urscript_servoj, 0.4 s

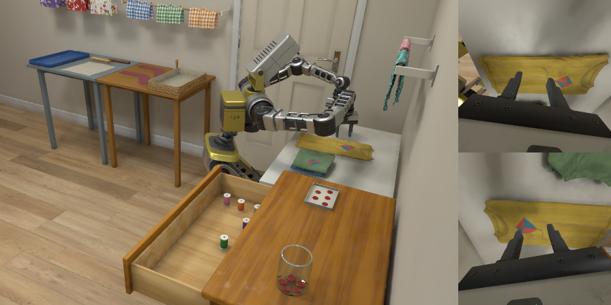R joints 108 51 -93 104 -79 86 156, 460 -194 870, 15 14 -98, -97 22 -12, 50. L joints 116 4 -110 68 -49 80 -75, 469 -43 872, -10 -16 -98, 75 -66 4, 50. Torso joints 217. Base. Camera -373 -1822 1644, 14 87 -46, 99 -14 5
servoj([1.8842, 0.8851, -1.6310, 1.8131, -1.3727, 1.5006, 2.7256]) # right
rq_move(140) # right
servoj([2.0207, 0.0733, -1.9215, 1.1875, -0.8611, 1.3892, -1.3174]) # left
rq_move(139) # left
set_torso([0.217])
set_base([0.000, 0.000, 0.0000])

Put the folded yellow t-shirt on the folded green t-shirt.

servoj([1.8894, 0.9346, -1.6473, 1.9052, -1.3157, 1.4464, 2.9686]) # right
servoj([1.9796, 0.0121, -1.9356, 1.0707, -0.8238, 1.3731, -1.1624]) # left
set_base([0.000, 0.000, 0.0005])
